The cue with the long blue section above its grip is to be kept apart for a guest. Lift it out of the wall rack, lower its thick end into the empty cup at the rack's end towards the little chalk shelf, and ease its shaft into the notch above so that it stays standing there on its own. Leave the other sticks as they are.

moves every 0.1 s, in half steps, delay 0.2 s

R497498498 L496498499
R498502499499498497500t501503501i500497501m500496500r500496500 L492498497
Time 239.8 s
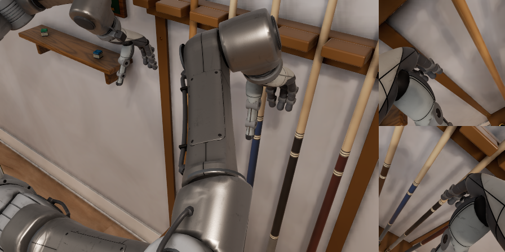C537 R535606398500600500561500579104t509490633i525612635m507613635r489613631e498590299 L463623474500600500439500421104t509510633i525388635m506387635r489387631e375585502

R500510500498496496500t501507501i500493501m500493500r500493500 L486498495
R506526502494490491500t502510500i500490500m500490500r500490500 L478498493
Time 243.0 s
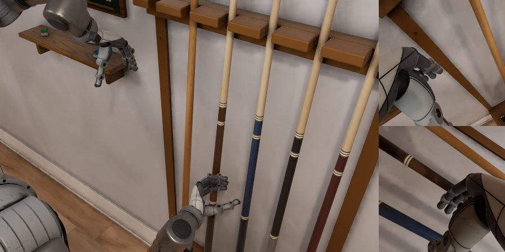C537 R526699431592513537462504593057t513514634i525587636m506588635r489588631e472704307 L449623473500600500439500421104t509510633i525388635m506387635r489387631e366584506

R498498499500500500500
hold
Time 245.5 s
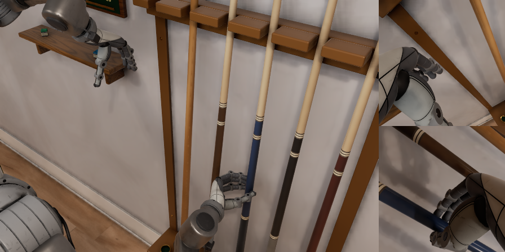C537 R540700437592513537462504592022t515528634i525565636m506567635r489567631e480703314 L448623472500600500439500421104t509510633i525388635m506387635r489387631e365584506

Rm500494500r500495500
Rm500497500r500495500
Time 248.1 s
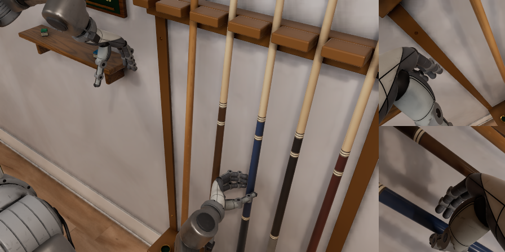C537 R540701437592513537462505593036t514525634i525577636m507576635r489578631e480703314 L448623472500600500439500421104t509510633i525388635m506387635r489387631e365584506

hold
hold
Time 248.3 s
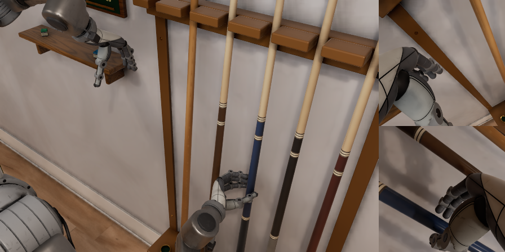C537 R541701437592513537462504593035t514525634i525577636m507576635r489578631e480703314 L448623472500600500439500421104t509510633i525388635m506387635r489387631e365584506

Rt500503500i500495500m499497500r500497500
Rt501504500i500494500m499495500r500495500
Rt501504500i500494499r500495500
Rt501504500i500494499m500495500r500495500
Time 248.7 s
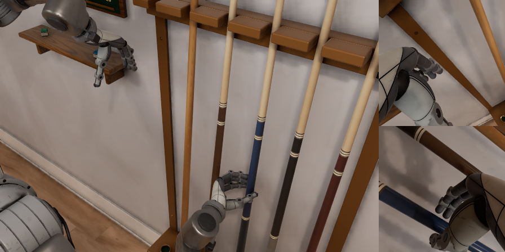C537 R541701437592513537462504593032t515526634i525575636m507575635r489576631e480703314 L448623472500600500439500421104t509510633i525388635m506387635r489387631e365584506

Ri500494500m500496500r500495500
Rt501503500i500496500m500495500r500495500
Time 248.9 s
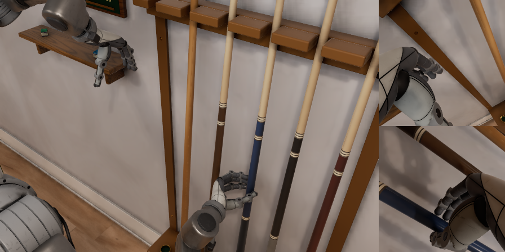C537 R541701437592513537462504593025t515529634i525570635m506571635r489572631e480703314 L448623472500600500439500421104t509510633i525388635m506387635r489387631e365584506

Rt501504500i500496500m500495500r500495500
Rt500499500i500501500m500495500r500495500
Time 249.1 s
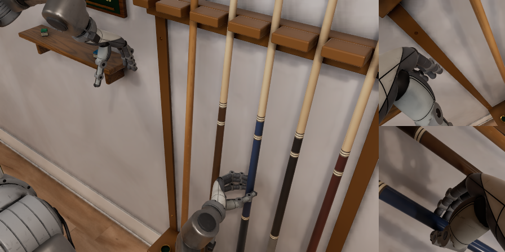C537 R541701437592513537462504592022t515530634i525568635m506569635r489570631e480703314 L448623472500600500439500421104t509510633i525388635m506387635r489387631e365584506

Rt500504499i499497499m500499499r500494500
Rt501515496i498492498m500498499r500496499
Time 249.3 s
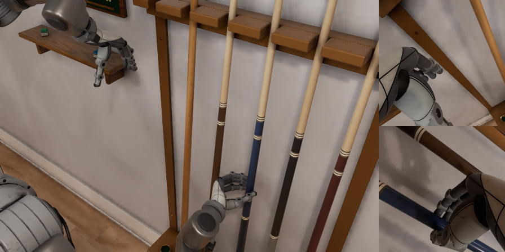C537 R541701437592513537462504592020t515530634i525567636m506567636r489567631e480703314 L448623472500600500439500421104t509510633i525388635m506387635r489387631e365584506

Rt503526492i498487496m500496498
Rt503529490i498487495m500494497r500496498
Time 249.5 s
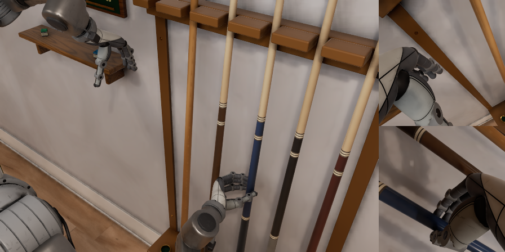C537 R541701437592513537462505592020t515529634i525566635m506566635r489565632e480703314 L448623472500600500439500421104t509510633i525388635m506387635r489387631e365584506

Rt503528490i498485494m500493497
Rt503527491m500492497
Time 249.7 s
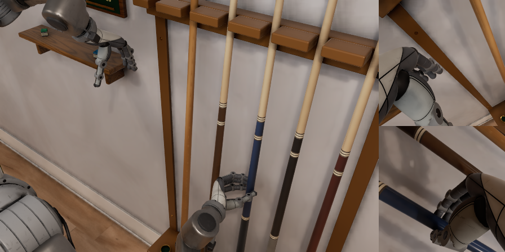C537 R541701437592513537462505592018t515532634i524565635m506566635r489566632e480702314 L448623472500600500439500421104t509510633i525388635m506387635r489387631e365584506

Rt502527491i499485495
Rt502527491
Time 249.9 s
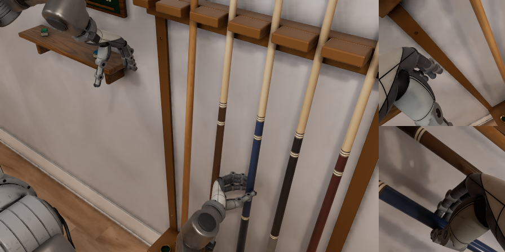C537 R541701437592513537462505592017t515532634i524565635m507565635r489565632e480702314 L448623472500600500439500421104t509510633i525388635m506387635r489387631e365584506

Rt502527490
Rt502527490
Rt502527490
Rt502527490
Rt502527490
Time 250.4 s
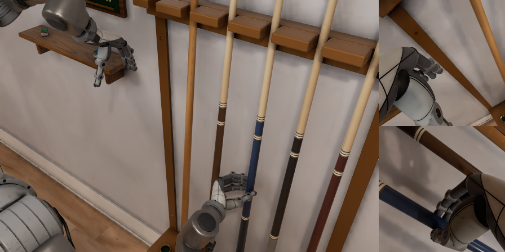C537 R541701437592513537462505592017t516532634i525565635m506566635r489566632e480702314 L448623472500600500439500421104t509510633i525388635m506387635r489387631e365584506

Rt502527490
Rt502527490
Rt502527490
Rt502527490m499493497
Rt505526491i498489496m500494500
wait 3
Rm500494499
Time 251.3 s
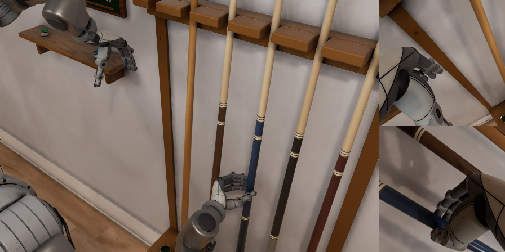C537 R541701437592513537462505592017t516532634i525566635m507566638r489566632e480702314 L448623472500600500439500421104t509510633i525388635m506387635r489387631e365584506

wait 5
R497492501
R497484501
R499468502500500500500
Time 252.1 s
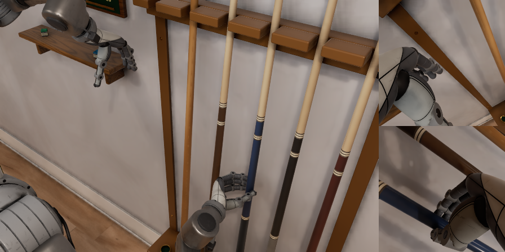C537 R541701437592513537462505592017t516532634i525566635m507565638r489566632e481702314 L448623472500600500439500421104t509510633i525388635m506387635r489387631e365584506

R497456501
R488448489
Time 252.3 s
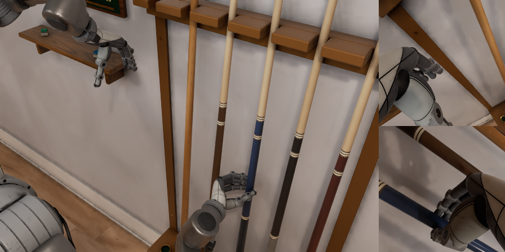C537 R541699437592513537462505592017t516533634i525566636m508566638r489566632e483701314 L449623473500600500439500421104t509510633i525388635m506387635r489387631e365584506

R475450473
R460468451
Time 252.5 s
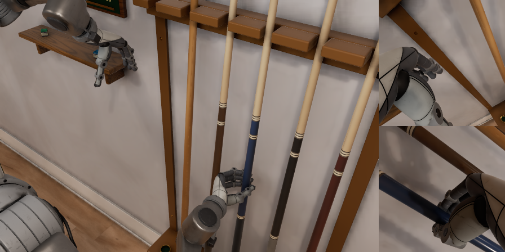C537 R540693437592513537462505592000t519550629i524560634m507560636r489561630e486697312 L448623472500600500439500421104t509510633i525388635m506387635r489387631e365584506

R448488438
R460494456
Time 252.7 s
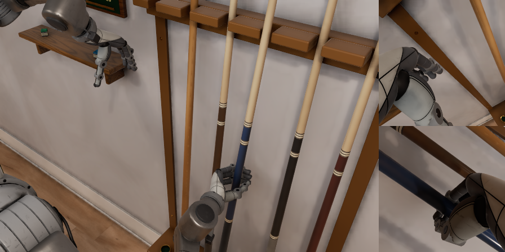C537 R538689434592513537462505592000t519551628i524560634m507560636r489561630e485695307 L448623473500600500439500421104t509510633i525388635m506387635r489387631e365584506

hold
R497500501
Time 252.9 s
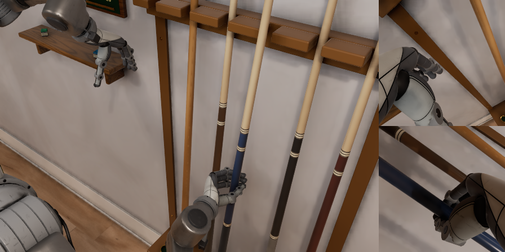C537 R532689427592514537462505592000t519551628i524560634m507560636r489561630e482694302 L448623472500600500439500421104t509510633i525388635m506387635r489387631e365584506

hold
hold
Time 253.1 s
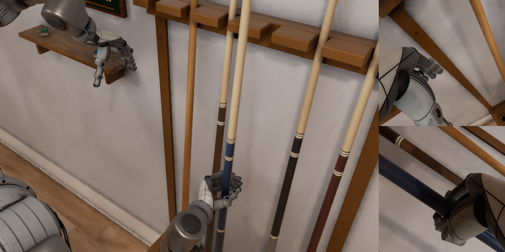C537 R531688426592513537462505592000t519551628i524560634m507560636r489561630e481694302 L448623472500600500439500421104t509510633i525388635m506387635r489387631e365584506

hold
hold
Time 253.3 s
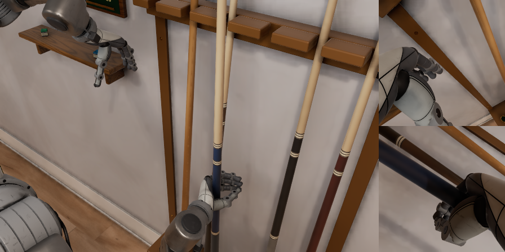C537 R531689427592513537462505592000t519551628i524560634m507560636r489561630e481695302 L448623473500600500439500421104t509510633i525388635m506387635r489387631e365584506

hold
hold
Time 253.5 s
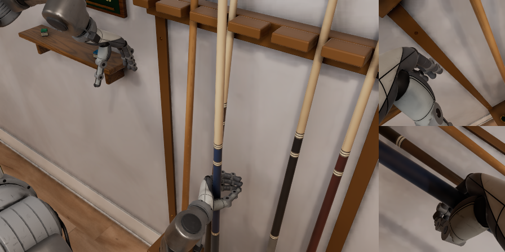C537 R531689427592513537462505592000t519551628i524560634m507560636r489561630e481695302 L448623472500600500439500421104t509510633i525388635m506387635r489387631e365584506

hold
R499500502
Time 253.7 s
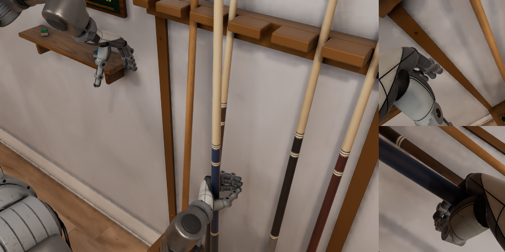C537 R531689427592513537462505592000t519551628i524560634m507560636r489561630e481695302 L448623472500600500439500421104t509510633i525388635m506387635r489387631e365584506

R501504506
R503510509
R505518513
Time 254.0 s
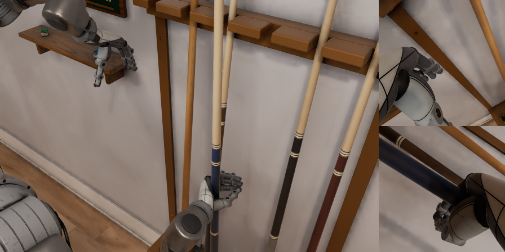C537 R532689427592513537462505592000t519551628i524560634m507560636r489561630e481695302 L448623472500600500439500421104t509510633i525388635m506387635r489387631e365584506

R508526517
R511534519
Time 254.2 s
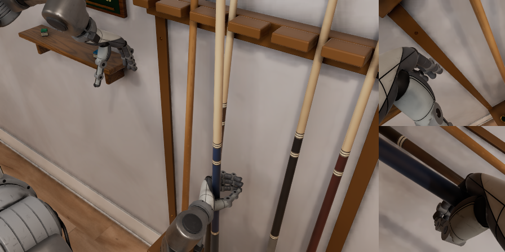C537 R532691428592513537462505592000t519551628i524560634m507560636r489561630e481697304 L448623472500600500439500421104t509510633i525388635m506387635r489387631e365584506

R511542519
R511546519
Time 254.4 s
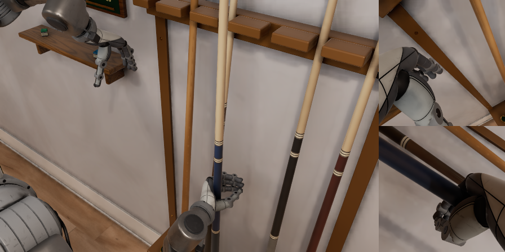C537 R534694430592513537462505593000t519551628i524560634m507560636r489561630e479699306 L448623472500600500439500421104t509510633i525388635m506387635r489387631e365584506

R511544519
R509540518
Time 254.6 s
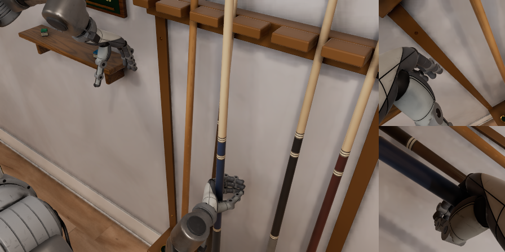C537 R535699432592513537462505593000t519551628i524560634m507560636r489561630e477703309 L448623472500600500439500421104t509510633i525388635m506387635r489387631e365584506

R509536516
R509532516
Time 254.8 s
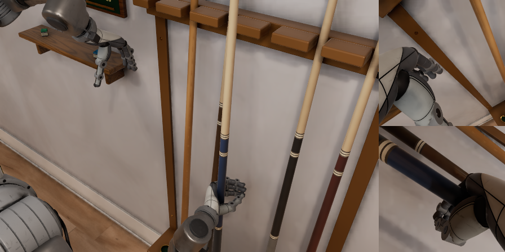C537 R537705435592513537462505593000t519551628i524560634m507560636r489561630e475706312 L448623472500600500439500421104t509510633i525388635m506387635r489387631e365584506

R507528514
R505522513
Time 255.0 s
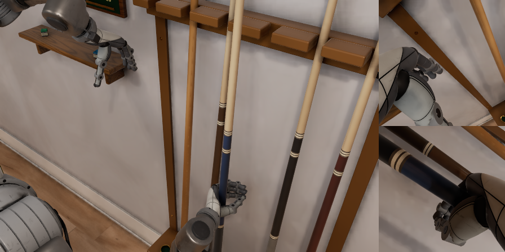C537 R538708436592513537462505593000t519551628i524560634m507560636r489561630e473708315 L448623472500600500439500421104t509510633i525388635m506387635r489387631e365584506

R505516511
R505510511
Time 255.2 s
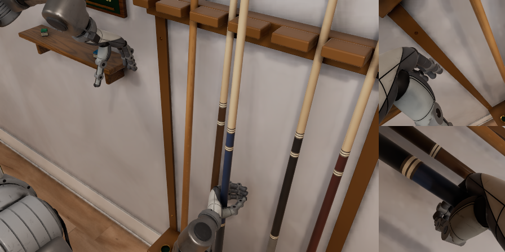C537 R539712438592513537462505593000t519551628i524560634m507560636r489561630e472709317 L448623472500600500439500421104t509510633i525388635m506387635r489387631e365584506

R503506507
R501502503
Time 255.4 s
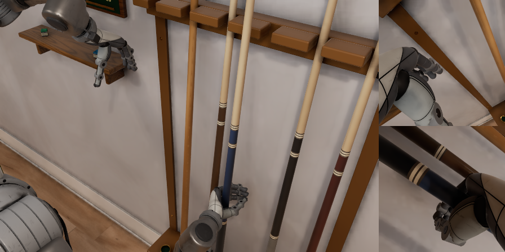C537 R540713439592513537462505593000t519551628i524560634m507560636r489561630e471710318 L448623472500600500439500421104t509510633i525388635m506387635r489387631e365584506

hold
hold
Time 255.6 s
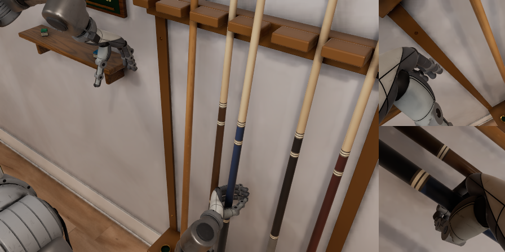C537 R540714440592513537462505593000t519551628i524560634m507560636r489561630e471710319 L448623472500600500439500421104t509510633i525388635m506387635r489387631e365584506

R497498501
hold
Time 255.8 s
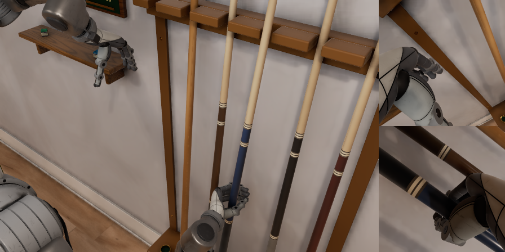C537 R540714440592513537462505592000t519551628i524560634m507560636r489561630e471710319 L448623472500600500439500421104t509510633i525388635m506387635r489387631e365584506

hold
hold
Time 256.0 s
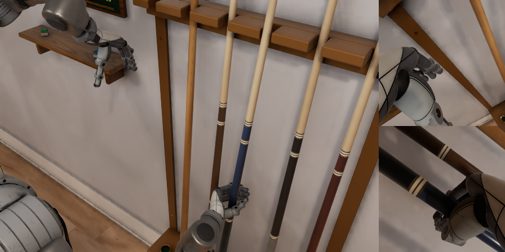C537 R540714440592513537462505592000t519551628i524560634m507560636r489561630e471710319 L448623472500600500439500421104t509510633i525388635m506387635r489387631e365584506

hold
hold
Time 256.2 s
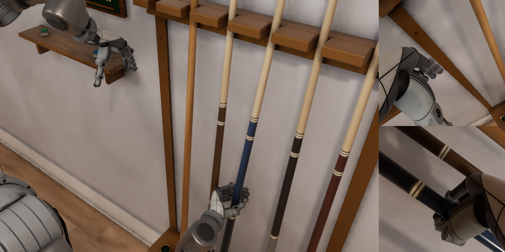C537 R540714440592513537462505592000t519551628i524560634m507560636r489561630e471710319 L448623472500600500439500421104t509510633i525388635m506387635r489387631e365584506

R502498501
R509498501
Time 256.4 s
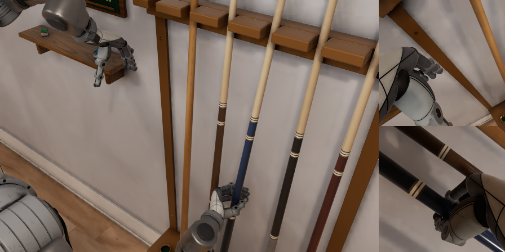C537 R540714440592513537462505592000t519551628i524560634m507560636r489561630e471710319 L448623472500600500439500421104t509510633i525388635m506387635r489387631e365584506

R518498505
R524498507
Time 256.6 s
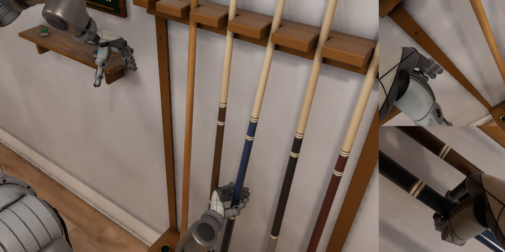C537 R541714440592513537462505592000t519551628i524560634m507560636r489561630e472710319 L448623472500600500439500421104t509510633i525388635m506387635r489387631e365584506

R527500506
R525500505
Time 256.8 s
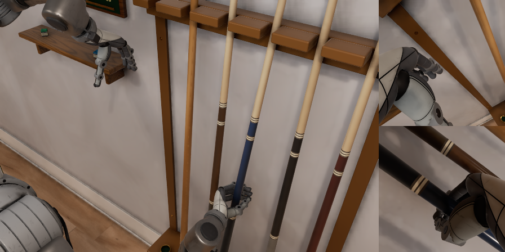C537 R544714441592513537462505592000t519551628i524560634m507560636r489561630e473710321 L448623472500600500439500421104t509510633i525388635m506387635r489387631e365584506

R519500503
R518498502
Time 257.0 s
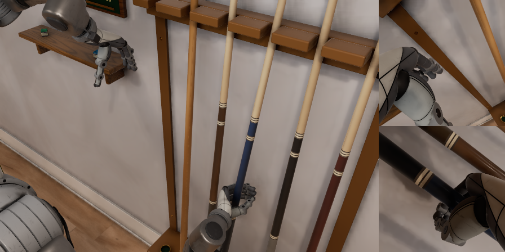C537 R547715441592513537462505592000t519551628i524560634m507560636r489561630e475709322 L448623472500600500439500421104t509510633i525388635m506387635r489387631e365584506

R516498501
R518496498
